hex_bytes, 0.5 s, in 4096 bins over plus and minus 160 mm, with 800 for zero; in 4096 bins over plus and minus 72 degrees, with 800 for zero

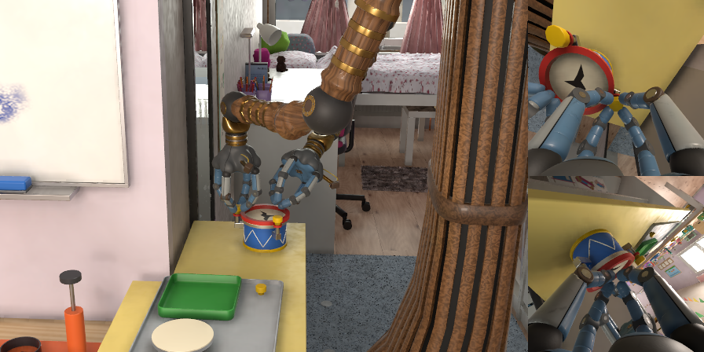R 51 709 1866, -50 56 -66, -34 -83 -44, 11, tips 0 -15 178, 16 0 178, 0 15 179, -16 0 178. L -72 715 1844, 0 100 0, -44 0 -90, 20, tips 0 21 177, 20 1 176, 1 -19 176, -19 -1 176. Camera 829, 0 32 95, 100 0 0

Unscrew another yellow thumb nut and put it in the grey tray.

800800800800800800EA78007F17FD8008008008008008008008008008088007FB8028081F3F928008008008077F380A8008008007F480E80A
